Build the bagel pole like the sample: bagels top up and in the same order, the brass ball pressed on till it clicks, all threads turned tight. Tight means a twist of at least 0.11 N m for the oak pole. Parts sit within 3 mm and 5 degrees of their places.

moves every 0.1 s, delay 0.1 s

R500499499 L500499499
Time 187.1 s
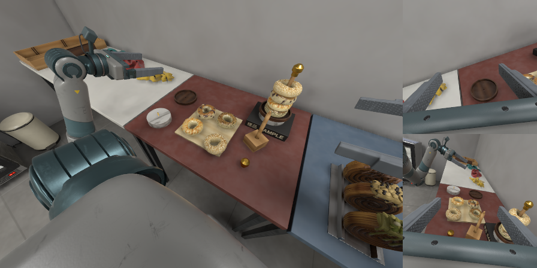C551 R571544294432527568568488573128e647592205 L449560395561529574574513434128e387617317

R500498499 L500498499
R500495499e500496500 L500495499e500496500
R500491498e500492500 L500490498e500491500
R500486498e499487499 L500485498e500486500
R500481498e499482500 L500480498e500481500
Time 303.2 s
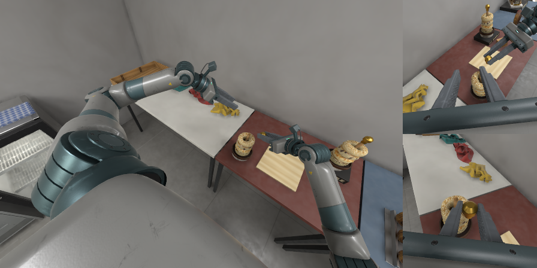C551 R580639363474556578595500531032e607631231 L540599378581558507509500400044e404582358

hold
hold
hold
R493499504
R485499509
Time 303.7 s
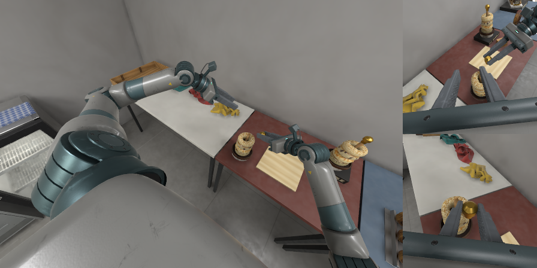C551 R580639364474556579595500531032e606631232 L540599378581558507509500400044e404582358

R477498516
R473498519
R474498517
R479498513
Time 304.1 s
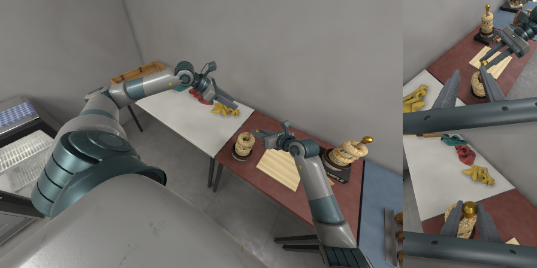C551 R573638369474556579595500531032e602631237 L540599378581558507509500400044e404582358

R486499509
R490499506
R494501502
R497504500
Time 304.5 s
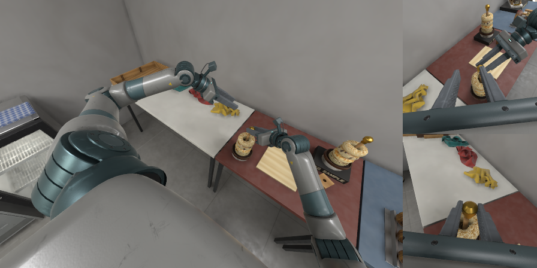C551 R568639373474556579595500531032e598631241 L540599378581558507509500400044e404582358

R499506499
R500507499
R500507498
R500507498
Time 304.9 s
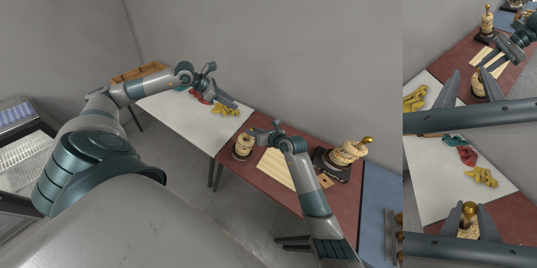C551 R567641373474556579595500531032e598632241 L540599378581558507509500400044e404582358

hold
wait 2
R500501499
R500502499
R500504499
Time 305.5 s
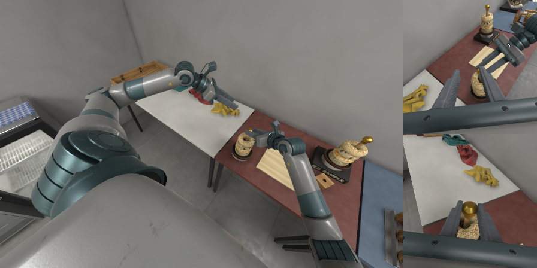C551 R567642373474556579595500531032e597632240 L540599378581558507509500400044e404582358

R500506499
R500507499
R500509499
R500511499
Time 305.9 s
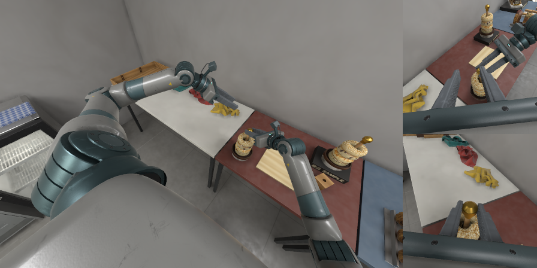C551 R567643374474555579595500531032e597633241 L540599378581558507509500400044e405582359

R500512499
R500514499
R501515499
R501515499
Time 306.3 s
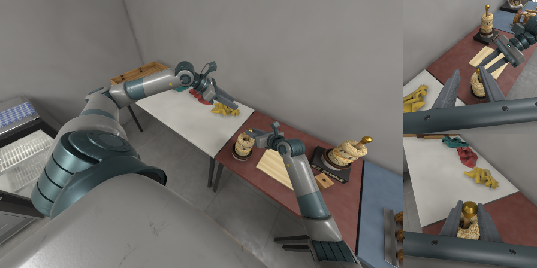C550 R568643374474554580595500531032e597633240 L540599378581558507509500400044e405582359

hold
hold
R500512499
R500509499
R500506499
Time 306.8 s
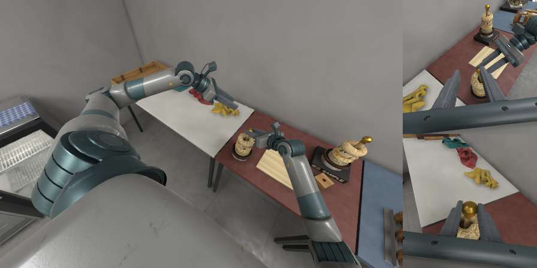C550 R568643374474554580595500531032e597633240 L540599378581558507509500400044e405582359

R500503499
R500499499
R500497499
R500496500
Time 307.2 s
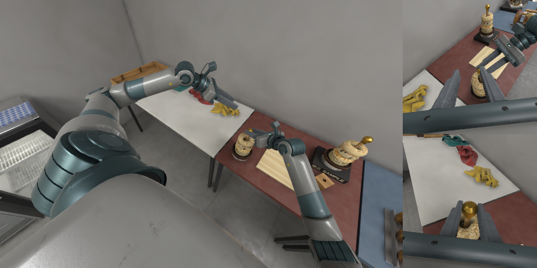C551 R567643373474556579595500531032e597633240 L540599378581558507509500400044e405582359

hold
hold
R500496499
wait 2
R500497499
R500498499501500500524
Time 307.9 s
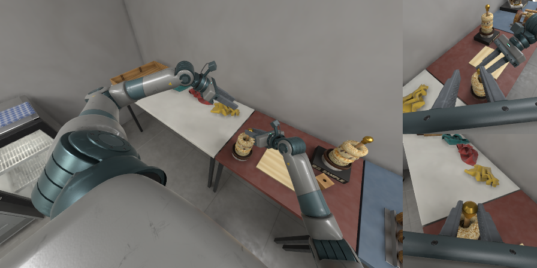C551 R567643373474557578595501531032e597632240 L540599378581558507509500400044e404582358

hold
hold
hold
R501500497500500500540
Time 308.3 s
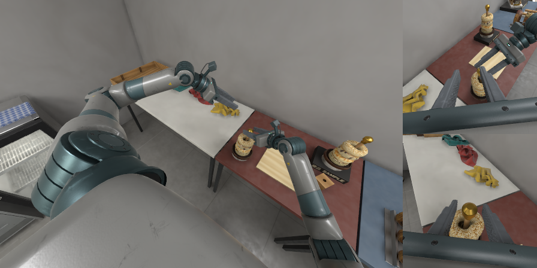C551 R567642373474556579595500531056e597632241 L540599378581558507509500400044e404582358

R503496490500500500540
R505491481500500500514
R508484472
R511478465
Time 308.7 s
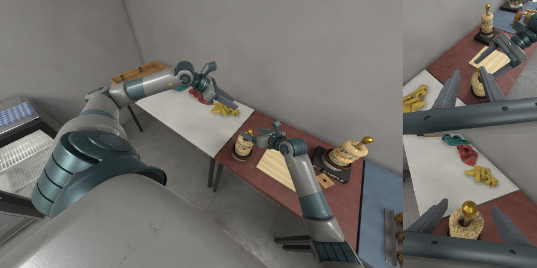C551 R568641370474556579595500531100e599633237 L540599378581558507509500400044e404582358

R514472458
R515468453
R515468452
R514470453
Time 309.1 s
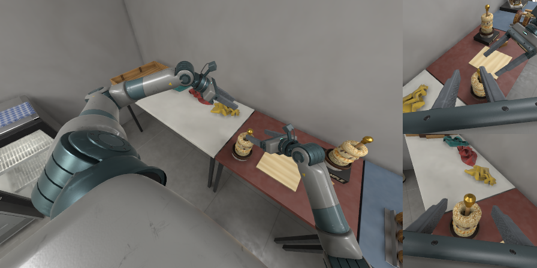C551 R573632357475556579595500531100e607632228 L540599378581558507509500400044e404582358

R512476462
R509482471
R505489483
hold
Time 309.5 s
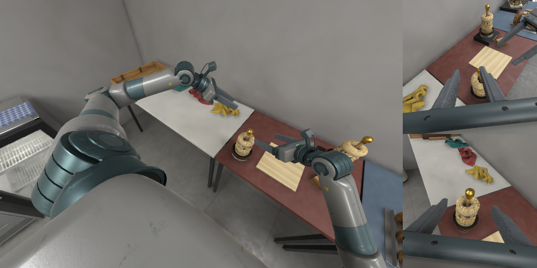C551 R577624345475556579595500531100e612631221 L540599378581558507509500400044e404582359

hold
hold
hold
hold
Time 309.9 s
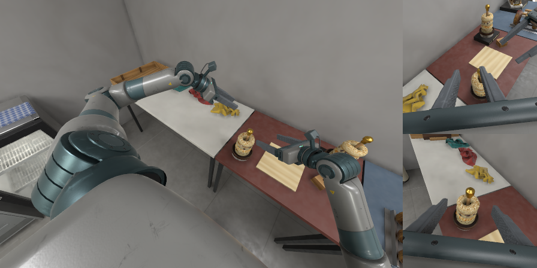C551 R577623344474556579595500531100e612631221 L540599378581558507509500400044e404582358

hold
hold
hold
hold
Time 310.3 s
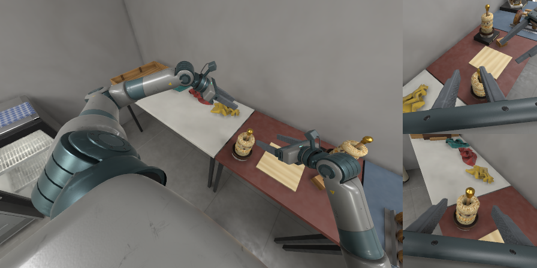C551 R577623344474556579595500531100e612631221 L540599378581558507509500400044e404582359

hold
hold
hold
hold
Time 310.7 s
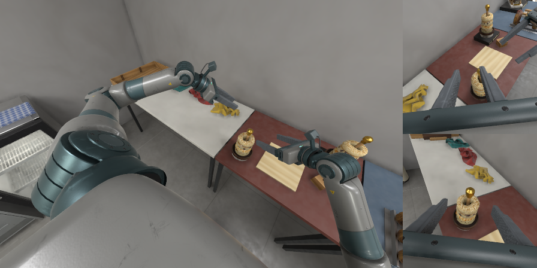C551 R577623344474556579595500531100e612631221 L540599378581558507509500400044e404582359

done
